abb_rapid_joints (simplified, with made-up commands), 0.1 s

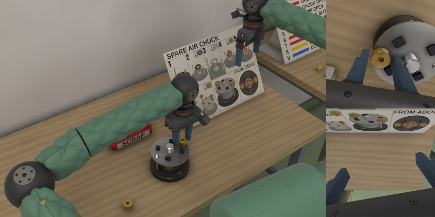R joints 18 110 1 103 113 -104 13, 532 -681 244, 0 0 -100, 0 -100 0, 110. L joints 102 -1 -81 101 103 -96 -89, 523 -302 102, 0 0 -100, 22 97 0, 38. Torso joints 447. Camera -40 418 986, 52 -57 -64, -75 -67 -1
T_ROB_R: MoveAbsJ [18.2,109.7,1.2,103.4,113.3,-104.1,13.4], v10, fine, tool0;
T_ROB_R: g_MoveTo 110.0;
T_ROB_L: MoveAbsJ [101.8,-1.2,-80.9,100.9,102.8,-96.2,-89.2], v10, fine, tool0;
T_ROB_L: g_MoveTo 37.6;
Set_torso [447.3];

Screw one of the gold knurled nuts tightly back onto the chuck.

T_ROB_R: MoveAbsJ [18.3,109.7,1.1,103.4,113.3,-104.1,13.4], v10, fine, tool0;
T_ROB_L: MoveAbsJ [103.6,-1.0,-82.4,100.8,104.4,-94.4,-61.8], v80, fine, tool0;
